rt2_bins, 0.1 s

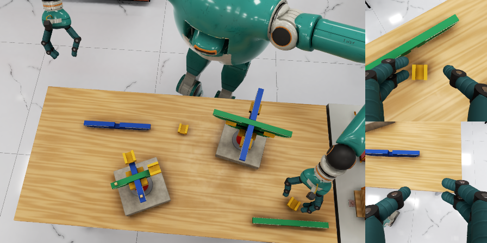R 421 -405 212, 50 29 -81, 50 -87 -1, 47, tips 0 -32 145, 12 31 147, -12 31 147. L 485 499 86, 46 -9 -88, -18 -98 0, 52, tips 0 35 146, 12 -34 147, -12 -34 146. Base. Camera 786 254 1168, -32 -18 -93, -47 88 -1

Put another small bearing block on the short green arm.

0 128 128 128 128 128 128 160 128 128 128 128 128 128 128 128 128 126 131 124 128 128 129 149 128 128 128 128 128 128 128 128 128 128 128 128
